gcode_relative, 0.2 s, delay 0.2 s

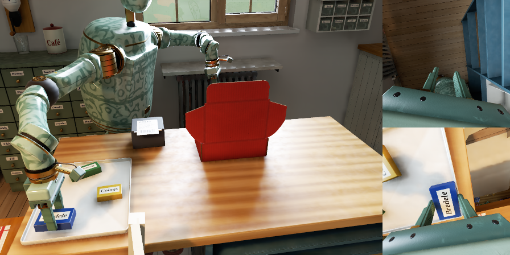R 258 -791 52, 1 0 -100, 37 -93 1, 54. L 456 213 47, 19 1 -98, 4 -100 0, 36. Base. Camera 750 -1261 593, -25 85 -45, 96 28 -2

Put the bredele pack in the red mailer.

T1 G91 G1 X11.6 Y37.2 Z13.5 A-0.1 B-0.1 C-5.1 S51.8
